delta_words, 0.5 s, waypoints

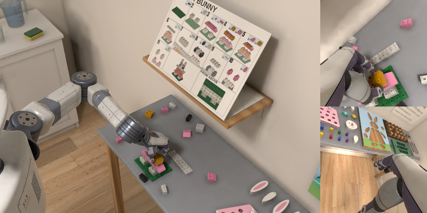R -28 917 373, 0 100 0, 100 0 6, 96, tips 15 -12 123, 21 106 124, 4 106 125, -13 107 122, -28 104 102. L -10 1064 908, -1 100 -1, -82 -1 -57, 16, tips 15 -24 124, 15 -65 125, 6 -45 63, -11 -43 56, -22 -42 51. Base. Camera 1944, 0 66 75, 100 0 0

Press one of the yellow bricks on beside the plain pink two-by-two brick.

R right 0 L right 1 down 14 away 4 tipaway 0 close 16t501477493i503522492m500500500r500500500l501501501 B500500500
